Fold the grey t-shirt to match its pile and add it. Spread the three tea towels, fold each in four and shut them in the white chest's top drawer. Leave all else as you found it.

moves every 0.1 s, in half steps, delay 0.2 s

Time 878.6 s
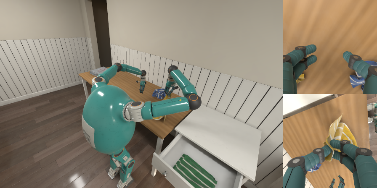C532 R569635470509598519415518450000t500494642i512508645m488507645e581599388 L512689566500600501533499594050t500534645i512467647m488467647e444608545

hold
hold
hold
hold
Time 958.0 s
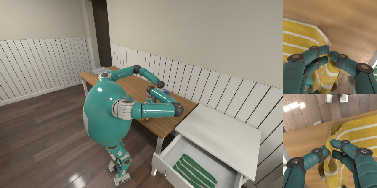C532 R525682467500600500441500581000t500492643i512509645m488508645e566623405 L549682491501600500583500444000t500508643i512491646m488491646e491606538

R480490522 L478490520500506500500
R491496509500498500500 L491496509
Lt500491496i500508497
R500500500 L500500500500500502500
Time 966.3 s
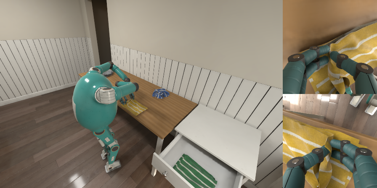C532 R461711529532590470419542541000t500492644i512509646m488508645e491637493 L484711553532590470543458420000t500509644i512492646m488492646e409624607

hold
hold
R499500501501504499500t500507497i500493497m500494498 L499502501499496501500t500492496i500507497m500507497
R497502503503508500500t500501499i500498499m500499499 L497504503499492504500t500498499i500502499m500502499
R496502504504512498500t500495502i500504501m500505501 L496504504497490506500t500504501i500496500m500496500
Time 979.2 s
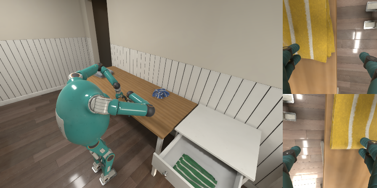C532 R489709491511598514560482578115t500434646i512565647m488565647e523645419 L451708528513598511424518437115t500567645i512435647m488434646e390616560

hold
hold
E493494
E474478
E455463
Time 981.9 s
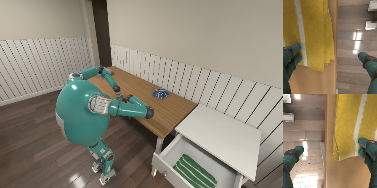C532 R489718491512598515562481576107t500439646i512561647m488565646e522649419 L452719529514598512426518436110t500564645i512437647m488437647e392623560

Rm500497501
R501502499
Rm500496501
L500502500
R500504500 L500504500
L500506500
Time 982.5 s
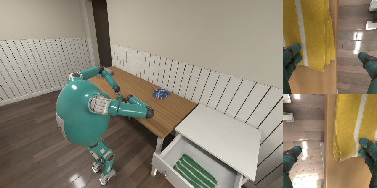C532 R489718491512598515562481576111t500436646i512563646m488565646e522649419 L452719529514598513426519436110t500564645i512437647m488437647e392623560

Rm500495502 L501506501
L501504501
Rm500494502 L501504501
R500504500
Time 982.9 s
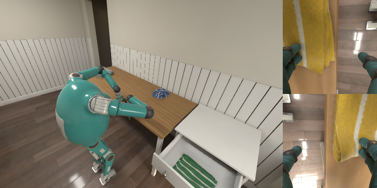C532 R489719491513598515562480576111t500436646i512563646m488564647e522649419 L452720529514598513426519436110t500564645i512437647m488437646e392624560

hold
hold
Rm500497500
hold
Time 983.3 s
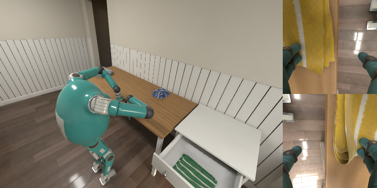C532 R489719491512598515562481576110t500436646i512563646m488561647e522650419 L452720529515598513426520436111t500564645i512437647m488436646e392624560

Rt500501500i500499500m500499500 L500502500t500497500i500502500m500503500
R497500500t500504501i500496501m500498501 L497504497t500496501i500503501m500504501
R496502499t500503500i500496500m500498500 L494504494t500498500i500503500m500504500
R494502497501500499500t500502500i500498500m500498500 L493504493t500499501m500504501
R494502494t500506501i500496501m500494501 L493504493500500500500t500495501i500506501m500507502
R494502494503500497500t500503500i500497500m500496500 L493504493t500497500i500505500m500506501
R496502496503500497500m500497500 L492502494500500500500t500498499i500505500
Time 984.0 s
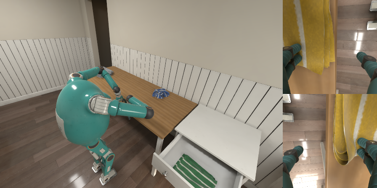C532 R489719490513598515562480576105t500439646i512560647m488562647e522650419 L451720528515598513426520436107t500562646i512438646m488437646e392624560

R496502496503500497500t500499499 L493504496500500500500t500499499i500505500
R496502496503500497500t500501499i500496500m500495500 L494504494501500499500i500506500m500506500
R496502496503500497500t500502500 L493504493t500498500
R496500496503500497500t500503500i500495500m500495500 L493504493501500499500t500498500i500506500m500506500
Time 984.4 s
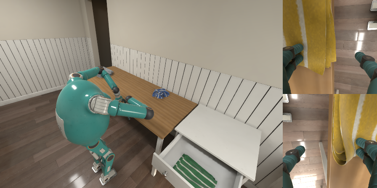C532 R488719489515597518562477575099t500442646i512557647m488560647e522651418 L450720527516598514426522436100t500558646i512442646m488439646e391625560

R496502496503500497500t500503500m500495500 L494502494t500497500m500507501
R496502496503500497500t500503500i500496500m500495500 L493502493501500499500i500506501m500507501
R496502496503500497500i500497500m500494500 L493502493t500498500m500507501
R496502496506500497500t500503500i500496500m500494500 L494504494501500499500t500498500i500505500
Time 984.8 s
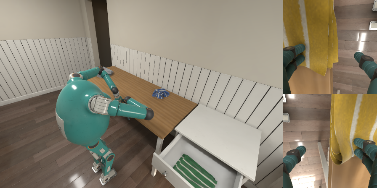C532 R487720488517596520561474575092t500445646i512553647m488556646e522652417 L449720526518597516426524437094t500556646i512446646m488443646e391625560

R494502497506500497500t500503500m500494501 L494504494501500499500t500497500m500506500
R494502497504500496500t500503500i500496500m500494501 L493504493501500499500t500497500i500505500
R496502496504500496500t500503500m500494500 L492504494501500499500t500497500i500505500m500506500
R494502494504500496500t500503500i500496500m500495500 L493504493501500496500t500497500i500506500m500506500
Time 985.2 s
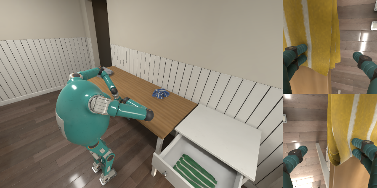C532 R486720488520595524560469574084t500448646i512548647m488551646e521653416 L448720525520596518427527437087t500553646i512450646m488448646e391626560

R494502494504500496500t500503500m500495500 L493504493501500496500t500497500m500506501
R494502497503500497500t500503500m500495500 L494504494501500499500t500497500m500506501
R499500499501500499500t500503500 L494502497t500497500m500506501
R500500500t500503500i500499500 Lt500497500
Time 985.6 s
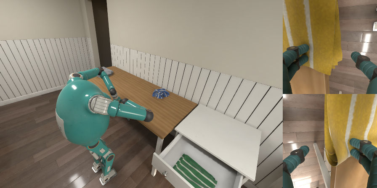C532 R485720487523594527559465572077t500452646i512545647m488547646e521654415 L447721524524595520428531438080t500549645i512453646m488451646e390628560

Rt500501500i500497500 Lt500497500m500505500
R500502500t500505500i500494500m500494500 Lt500501500m500502500
Rt500501500i500499500m500498500 Lt500496500i500506500m500506500
Rt500506500i500495500m500493500 Lt500499500i500502500m500502500
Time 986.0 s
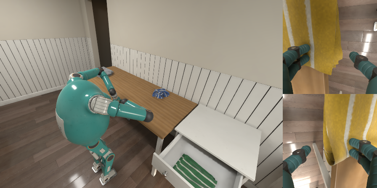C532 R485720486523593527559464572073t500454646i512543647m488545646e521654415 L447721523524595520428531438076t500546645i512455646m488452646e390628561

Rt500499500i500503500m500499500 Lt500494500i500506500m500506500
L499504499t500501500i500501500m500503500
Lt500501500m500504500
hold
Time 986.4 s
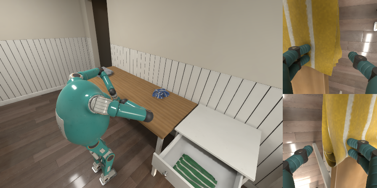C532 R485720486523593527559464572067t500458646i512541647m488543646e521654415 L447721523524595520428531438073t500544645i512456646m488453646e390627561

Rm500499501 Li500501501m500505501
Rm500498501
Lm500506501
Lm500507500
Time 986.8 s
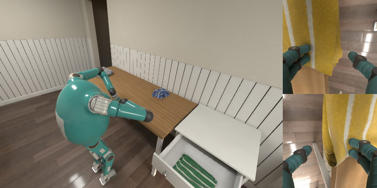C532 R484720486523593527559464572071t500456646i512544647m488544647e521654415 L447721523524595520428531438073t500545645i512455646m488453646e390628560

Li500502500m500507500
Rm500498500 Lt500501500i500501500
R501502501501500501500 L500504500500500500500
R501502501503498500500t500501500i500498500 L501504501501498499500t500499500i500502500m500506500
R503502503t500503500 L501506501503498497500t500497500m500503500
R503504503503500497500t500501500i500499500m500499500 L501506501503500497500t500499500i500501500m500501500
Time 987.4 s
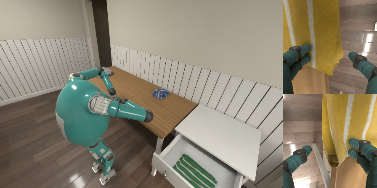C532 R485720487523593529559463572071t500456646i512543647m488544647e521655414 L447720524525594522429533438072t500545645i512457647m488455647e390628560

R503502506504500496500t500501500i500499500m500499500 L503504503503500497500t500498500i500502500m500502500
R503502503506500497500t500506500i500494500m500494500 L503504503503500497500t500493500i500506500m500506500
R504502504506500497500t500504500i500495500m500495500 L503504503504500496500t500496500i500503500m500505500
R504502504504500496500t500505500i500495500m500495500 L503504503504500496500t500496500i500503500
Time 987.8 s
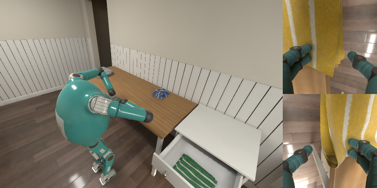C532 R485720487525591532558460571066t500458646i512541647m488542647e521655414 L448721524528593524430537439066t500542646i512460646m488457646e390629560

R501502504506500494500i500497500m500495500 L503504503503500497500t500492499i500508500m500508500
R503502503506500494500t500504500i500497500m500497500 L503504503504500496500t500485498i500512499m500513499
R503502503507500496500t500501500i500499500m500499500 L503504503504500496500t500484497i500514498m500514498
R503502503507500496500t500502500i500498500m500498500 L501504501503500494500t500488497i500513498m500513498
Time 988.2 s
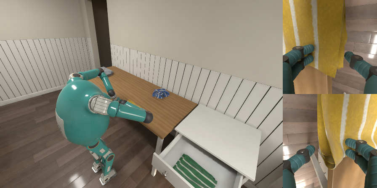C532 R486721488529589535556454569057t500463646i512536647m488538647e520656413 L449721525531591528431542441051t500532645i512465646m488463646e390630560

R503502503507500493500t500507498i500495499m500495499 L501506501503500494500t500494499i500511499m500511499
R501502504507500493500t500505500i500495500m500495500 L499506501504500496500t500499501i500507500m500507500
R501500504i500495500m500495500 L499506501t500502501i500504500m500504500
R503498503500500500500t500503500i500495500m500495500 L501504501t500505502i500501501m500502501
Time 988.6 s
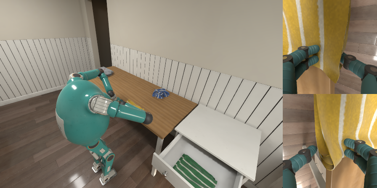C532 R487721489533585540554448566048t500469645i512532646m488535646e520658412 L450720526536588531433547442032t500521643i512473646m488472645e390632560

R504496504497500503500t500503500m500495500 L503502503496500504500t500507502i500499501m500500501
Rt500504500i500495500m500495500 L503502503494500506500t500504502i500500501
R503498503497500503500m500495500 L504502504t500499500
R503496503496500504500t500504500i500495500m500495500 L504500504497500506500t500494499i500503500m500503500
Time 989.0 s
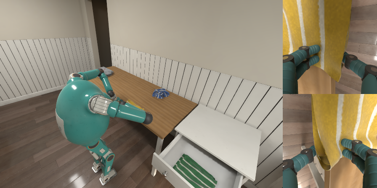C532 R487720490532586540554449567042t500471645i512529646m488531646e520658413 L450720526535589530433546442037t500527645i512473646m488472646e390632560

R504496504496500504500m500495500e504484507 L504500504496500507500t500489497i500507499m500507499
R504498504496500504500t500504500i500495500m500495500 L504498504493500507500t500485495i500511497m500511497
R504498504491500506500m500495500 L504498504491500508500t500487496i500511497m500511497
R503496503489500508500t500504500i500496500m500495500 L503500503490500513500t500490497i500510497m500510498
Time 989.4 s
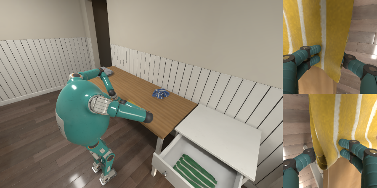C532 R488719490530588538555452568033t500475645i512524647m488527647e520656413 L451720527532591528431542441028t500520644i512476646m488474646e390630560

R503496503486500511500m500495500 L504498504489500514500m500508499
R504496504486500514500t500501500i500499500m500499500 L506498506487498515500t500491497i500508499m500507499
R504496504484500513500t500506498i500494498m500494498 L506498506486498517500t500491497m500507499
R504496504483500514500t500512496i500490497m500490497 L507498507486500517500t500491497i500506499
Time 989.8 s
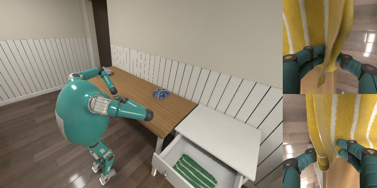C532 R488718491523593529559463572026t500479645i512520647m488524647e521652416 L451719527523595520428530438015t500515643i512484644m488482644e391625560

R503498506484500513500t500514494i500488496m500487496 L507498507486500514500t500491497i500506499m500505499
R503498506489500511500t500511496 L507500507489500511500t500491497m500505499
R504498504490500510500t500507498i500493498m500491498 L507500507490500513500t500491497i500505499m500505499
R504498504489500508500 L507500507490500513500i500505499m500505499e511490497
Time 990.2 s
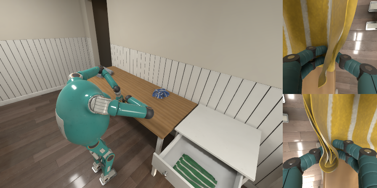C532 R489717491515597519561475575007t500490641i512512644m488516644e522650418 L452718527513598512426518435009t500512642i512487644m488485644e392623560

R506500506487500510500t500506499i500495499m500493499 L506500506489500511500t500492498i500505499
R506500506487500510500t500506498i500494499m500492498 L504500504487500513500i500506499m500505499
R504498504489500508500t500507497 L504500504t500492497
R504500504493500507500t500508497i500493498m500492498 L506502503t500491497m500506499
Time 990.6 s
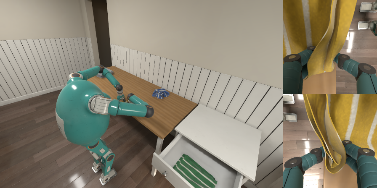C532 R489717492508599510562488577004t500491642i512510644m488514645e522648422 L453717528504600503425505434006t500510643i512488644m488487644e394621559

R504502504496500504500m500492498 L504504504501500499500i500507498
R504502504496500504500 L506504506503500497500m500507498
Rt500509497m500492498 Lt500490496i500507498m500507498
hold
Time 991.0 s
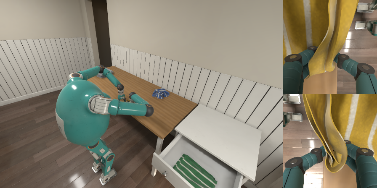C532 R490716493503600505563494578003t500491643i512509645m488513645e521648423 L454717529504600503425505434005t500510643i512489644m488487644e395621559

Rt500509496i500493497m500491497 Li500507498m500507498
Rt500510496
Lt500489495
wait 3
Ri500492498
hold
Ri500492497
Ri500492497m500490497
hold
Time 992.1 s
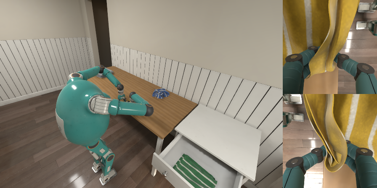C532 R490716493503600505563495578003t500491643i512509645m488513645e521648423 L454717529504600503425505434004t500510644i512489645m488488645e395621559

hold
R503494503t500511495 L501496501
R503484503499502499500i500492496 L501484501
R504472504497502500500 L503470503499500501500i500508497m500507498
R503462506m500490496 L503462503
R506458506499500501500i500492497e504470507 L506458503500500503500m500508498
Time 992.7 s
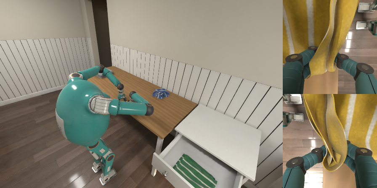C532 R490714493503600504563495577002t500491643i512508645m488513646e522647424 L454715529504600503425505434003t500509643i512489645m488488645e394620559

R506458506497500503500 L506456503499500504500
R507458507497500503500 L507456504497500503500
R507460507497500503500 L507460507497500503500t500489495
R508462509 L510458510497500503500i500509497
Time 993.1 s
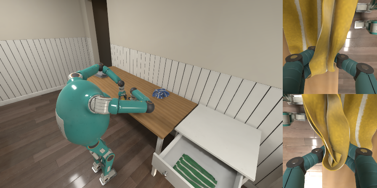C532 R491703495502600502563497577002t500492643i512508645m488512646e523640426 L455704530502600502425502434003t500509643i512489645m488489645e393614559

R510462510499500501500 L510460510497500503500
R508472509497500503500 L507470507
R507482507 L506480506m500508497
R503492503
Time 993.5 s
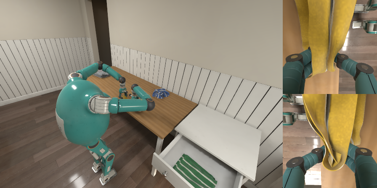C532 R493696497500600501563499577002t500492643i512508645m488512646e523636427 L457696532500600500424500434003t500509644i512489645m488489645e393610559

hold
hold
L500500500
hold
R500502500
hold
R500502500
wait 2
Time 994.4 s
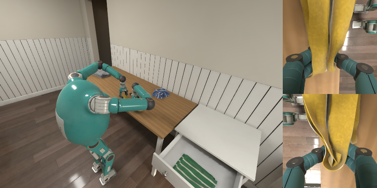C532 R494695497500600500563500577002t500492643i512508645m488512646e523635427 L458695533500600500425500434003t500509644i512489645m488489645e393609559

R500490500 L500490500
R501478499 L499478501
R501464499 L499464501
R501456499 L499456499e492472497
R503452500 L497452500499502501500e492468497
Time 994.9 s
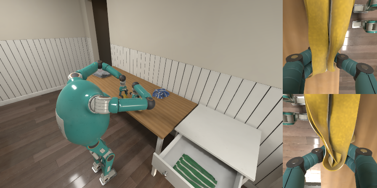C532 R494690497500600500563500577002t500492643i512508645m488512646e523633427 L457690533500600500425500434003t500509644i512489645m488489645e392607559

R500452500 L497452500
R497452497 L497454497
R496452496499500499500 L496452496
R492454491 L492454491
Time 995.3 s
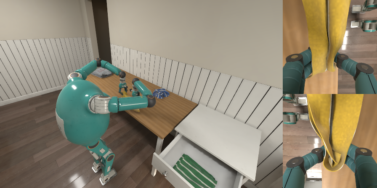C532 R494681497500600500563500577002t500492643i512508645m488512646e524629428 L457681533499600500424499435003t500509644i512489645m488489645e390602558

R489458489 L489456489
R490466490 L490466490
R493476493 L493478493
R496490496 L496490496
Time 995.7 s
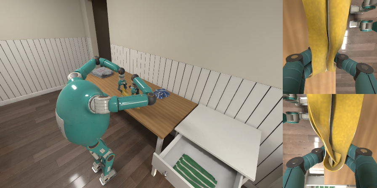C532 R492671495501600500563500577002t500492643i512508645m488512646e524623428 L455671531500600500424500435003t500509644i512489645m488489645e387596558

hold
R500500500
hold
hold
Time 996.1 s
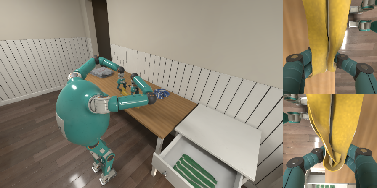C532 R491669494500600500563500577002t500492643i512508645m488512646e524623428 L454669530499600500424499435003t500509644i512489645m488489645e387596558

hold
R501500501 L501500501
hold
L501502501
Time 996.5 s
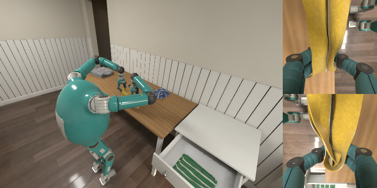C532 R491669494500600500563500577002t500492643i512508645m488512646e524623428 L455669530499600500424499435003t500509644i512489645m488489645e387596558

hold
hold
hold
hold
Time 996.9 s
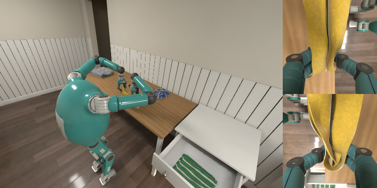C532 R492669494501600500563500577002t500492643i512508645m488512646e524623428 L455670530499600500424499435003t500509644i512489645m488489645e387596558

hold
B499496500
B496491500
B494485500
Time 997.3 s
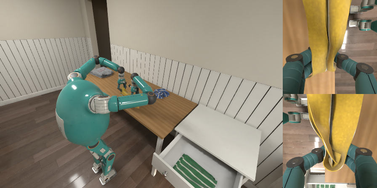C532 R492669494501600499563500577002t500492643i512508645m488512646e524623427 L455670530499600500424499435003t500509644i512489645m488489645e387596557

R501498496 B492480500
B490475500
B488471500
B487468500
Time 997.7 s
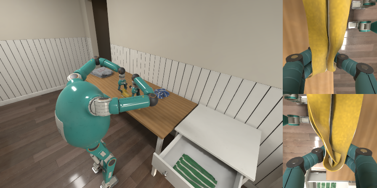C532 R495669486501600500563500577002t500492643i512508645m488512646e528623419 L458670522499600500424499435003t500509644i512489645m488489645e391596549

B486466501
B485465501
B485464500
B485464500
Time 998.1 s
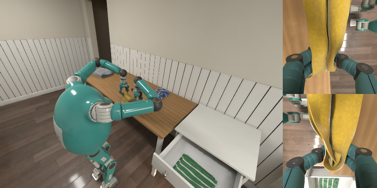C532 R501669472500600500563500578002t500492643i512508645m488512646e534623405 L465670507499600500424499435003t500509644i512489645m488489645e397596535

B486465500
B486466500
B487469500
L499500501499500499500 B489472501
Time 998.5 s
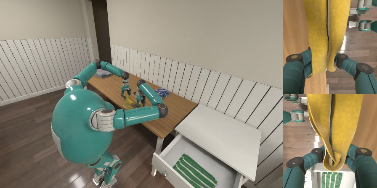C532 R508669456500600500563500578002t500492643i512508645m488512646e541623390 L471670492499600500424499435003t500509644i512489645m488489645e403596519

B491477501
B492481500
B494486500
B496491500
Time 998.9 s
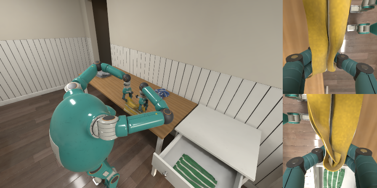C532 R513669446500600500563500578002t500492643i512508645m488512646e545623379 L476670482500600499424500435003t500509644i512489645m488489645e407596509

hold
B500499500
B500498500
B500494500
